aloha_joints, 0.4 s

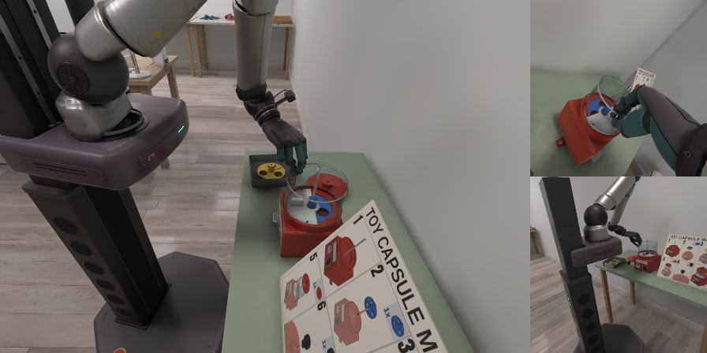R joints -12 55 40 122 81 -87 -17, 427 138 912, 26 -23 -94, 71 -62 34, 0, tips 15 41 123, 24 52 125, 6 53 125, -10 43 56, -22 41 51. Torso joints 744. Base. Camera 454 -388 1293, -15 77 -61, 98 22 3
[-0.202, 0.960, 0.704, 2.123, 1.413, -1.514, -0.294, 0.00, 0.015, 0.041, 0.123, 0.024, 0.052, 0.125, 0.006, 0.053, 0.125, -0.010, 0.043, 0.056, -0.022, 0.041, 0.051, 0.744, 0.000, 0.000, 0.000]

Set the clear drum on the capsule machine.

[-0.214, 0.970, 0.698, 2.119, 1.411, -1.525, -0.282, 0.00, 0.019, 0.069, 0.109, 0.020, 0.037, 0.118, 0.004, 0.038, 0.116, -0.011, 0.043, 0.056, -0.022, 0.042, 0.051, 0.744, 0.000, 0.000, 0.000]
